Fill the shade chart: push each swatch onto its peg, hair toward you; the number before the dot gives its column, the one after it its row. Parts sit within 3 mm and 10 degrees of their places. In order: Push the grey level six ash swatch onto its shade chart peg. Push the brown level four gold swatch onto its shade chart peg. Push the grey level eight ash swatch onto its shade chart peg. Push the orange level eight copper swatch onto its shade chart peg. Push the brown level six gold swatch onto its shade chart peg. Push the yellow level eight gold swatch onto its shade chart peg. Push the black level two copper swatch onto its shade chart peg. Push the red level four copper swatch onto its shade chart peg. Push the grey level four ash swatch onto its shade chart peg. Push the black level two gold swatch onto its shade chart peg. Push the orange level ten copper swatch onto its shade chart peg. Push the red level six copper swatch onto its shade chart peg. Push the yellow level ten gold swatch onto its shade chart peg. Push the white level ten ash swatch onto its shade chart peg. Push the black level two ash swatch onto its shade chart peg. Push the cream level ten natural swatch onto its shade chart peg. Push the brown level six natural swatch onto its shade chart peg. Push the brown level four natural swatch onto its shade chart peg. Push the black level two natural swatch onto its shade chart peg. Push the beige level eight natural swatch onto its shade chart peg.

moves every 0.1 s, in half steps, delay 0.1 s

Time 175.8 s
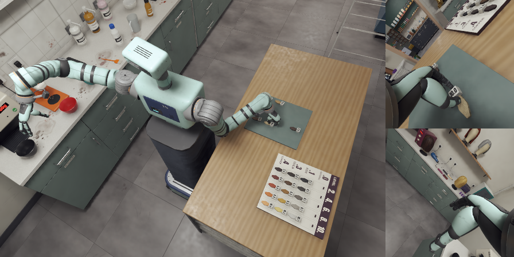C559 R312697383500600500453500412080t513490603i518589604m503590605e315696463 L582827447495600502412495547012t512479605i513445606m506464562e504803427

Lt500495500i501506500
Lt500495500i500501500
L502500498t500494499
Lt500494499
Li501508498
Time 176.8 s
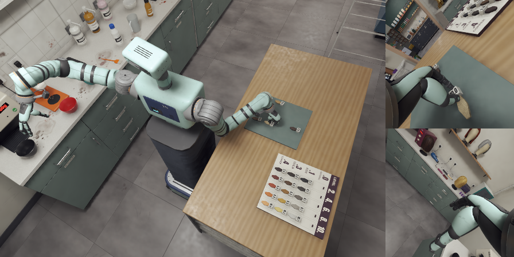C559 R312697383500600500453500412080t513490603i518589604m503590605e315696463 L582824447495600503412495547006t513475605i513450606m506464559e504802428

L509456457e513500486
L517460422m500500497e518506465
L522476394e515508446
L525490378e513510433
L525496374m500500498e512506429
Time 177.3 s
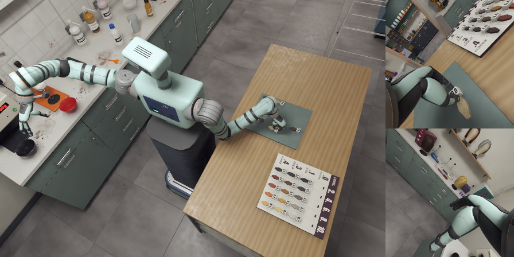C559 R312697383500600500453500412080t513490603i518589604m503590605e315696463 L586816425495600503412495547006t513475605i513450606m506463555e508804418

L525498374e512502429
L525498374498500502500e512498431
L525498376m500499499e511496433
L525498376e511492435
L525498376
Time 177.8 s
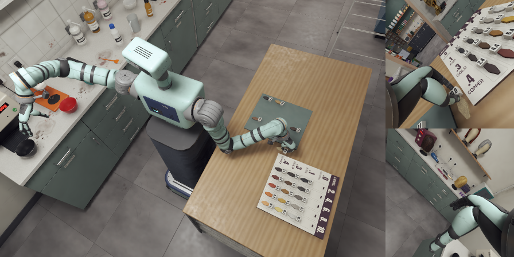C559 R312697383500600500453500412080t513490603i518589604m503590605e315696463 L593816390494600502412494547006t513475605i513450606m506463553e511803399

L525498376
L523498376
L523498376498500500500
L525498378
L525498378
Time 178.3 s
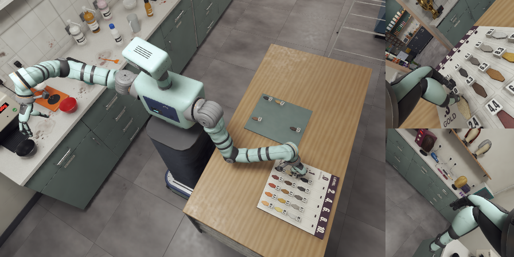C559 R312697383500600500453500412080t513490603i518589604m503590605e315696464 L599816356494600502412494547006t513475605i513450606m506462553e517798384

L525498376
L525498376496500499500
L523498378
L525500378
L524504380
